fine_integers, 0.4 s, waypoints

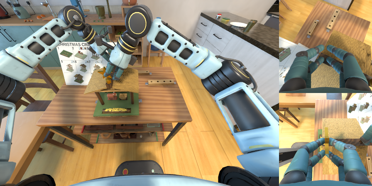R 447 107 280, 3 55 -84, 100 -1 3, 2, tips 19 -7 130, 19 12 131, -19 4 130, -19 -6 130. L 604 114 260, 23 -49 -84, -91 -42 0, 5, tips 19 10 131, 19 -11 131, -19 -11 131, -19 11 131. Base. Head -2 50. Camera 129 -2 538, 64 -2 -77, -3 -100 0
44731,10716,27959,-19035,-19053,-6008,192,1866,-656,13045,1857,1156,13071,-1857,449,12981,-1857,-597,12993,60445,11448,26007,23221,-14793,6867,506,1850,1044,13077,1857,-1081,13136,-1857,-1116,13103,-1857,1058,13109,0,0,0,-335,8737

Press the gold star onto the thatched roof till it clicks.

44842,10770,27847,-19068,-19065,-5936,0,1862,1189,12048,1857,-1995,11072,-1857,-2251,11131,-1857,2103,11193,60579,11497,25939,23224,-14786,6840,507,1850,1066,13085,1857,-1120,13054,-1857,-1069,13079,-1857,1184,13200,0,-20,0,-331,8737
